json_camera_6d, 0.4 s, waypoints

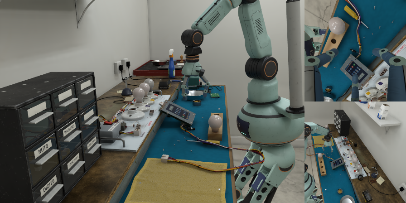R 183 -33 1334, 4 96 27, -98 -1 20, 94, tips 0 -55 146, 48 28 147, -48 27 147. Base. Camera 1385, -4 -96 -27
{"arm": {"position": [0.183, -0.033, 1.334], "rotation": [-0.195, 0.276, -0.941, -0.980, -0.015, 0.199], "gripper": 0.094, "thumb": [0.000, -0.055, 0.146], "index": [0.048, 0.028, 0.147], "middle": [-0.048, 0.027, 0.147]}, "base": [0.000, 0.000, 0.000]}

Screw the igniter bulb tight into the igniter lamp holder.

{"arm": {"position": [0.246, 0.005, 1.303], "rotation": [0.462, 0.223, -0.858, -0.886, 0.161, -0.435], "gripper": 0.094, "thumb": [0.000, -0.054, 0.146], "index": [0.048, 0.028, 0.147], "middle": [-0.047, 0.028, 0.147]}, "base": [0.000, 0.000, 0.000]}
